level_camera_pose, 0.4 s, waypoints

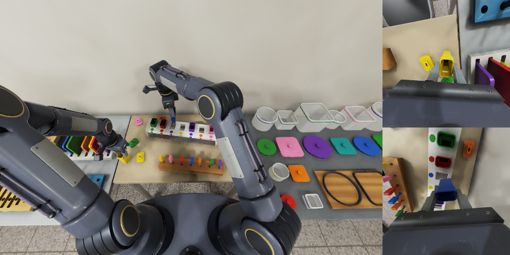R -94 563 511, 10 99 1, -10 0 99, 49. L -340 671 323, 0 100 0, -97 0 23, 31. Base. Camera 748, 0 81 58, 100 0 0
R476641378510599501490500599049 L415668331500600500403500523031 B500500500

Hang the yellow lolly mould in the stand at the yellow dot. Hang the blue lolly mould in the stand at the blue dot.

R475644374513599498514501599040 L415668331500600500403500523022
